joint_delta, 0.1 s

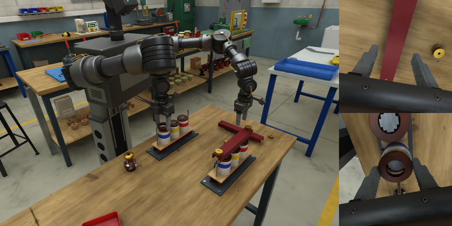R joints 108 -1 -108 135 -65 1 -38, 314 -50 146, 0 0 -100, 99 -17 0, 57. L joints 98 23 -120 75 -66 14 -49, 611 255 90, 0 0 -100, -21 -98 0, 60. Torso joints 759. Base. Camera 793 -754 695, -46 74 -49, 86 51 -3

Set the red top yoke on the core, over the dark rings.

R491494493494498492499486 L453491492469532478489500 B500500500
